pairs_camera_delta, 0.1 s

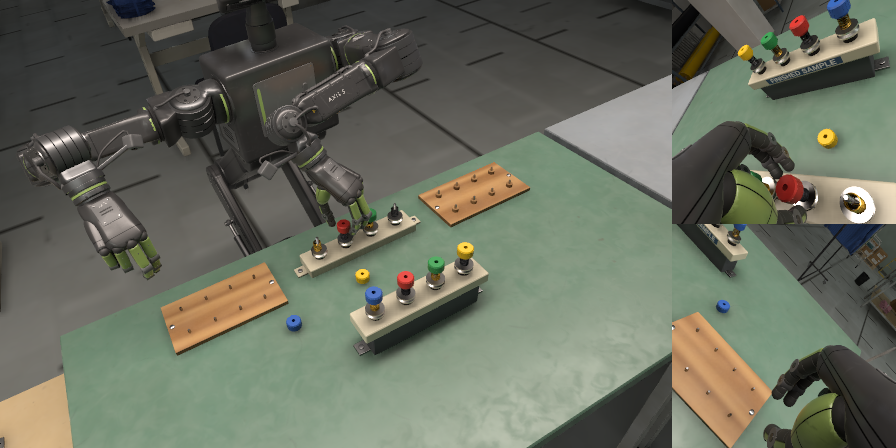R -331 68 865, 9 73 67, 67 46 -59, 25, tips 15 27 125, 23 66 125, 6 67 125, -10 41 66, -21 38 59. L 14 0 990, 10 74 66, -88 -24 40, 35, tips 15 -22 124, 23 -72 125, 6 -72 125, -10 -40 66, -22 -39 60. Base. Camera 743, -10 -74 -67

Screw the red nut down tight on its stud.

R: position x=+0 y=+0 z=+0 thumb thumb_x=+0 thumb_y=+0 thumb_z=+0 index index_x=+0 index_y=+0 index_z=+0 middle middle_x=+0 middle_y=+1 middle_z=+0 ring ring_x=+0 ring_y=+0 ring_z=+0 little little_x=+0 little_y=+0 little_z=+0 | L: position x=+0 y=+0 z=+1 rotation rx=-1.6 ry=-13.8 rz=-12.0 grip=-8 thumb thumb_x=+0 thumb_y=-5 thumb_z=+0 index index_x=+0 index_y=+4 index_z=+0 middle middle_x=+0 middle_y=+4 middle_z=+0 ring ring_x=+0 ring_y=+0 ring_z=+0 little little_x=+0 little_y=+0 little_z=-1 | base forward=+0 left=+0 turn_left=+0.0
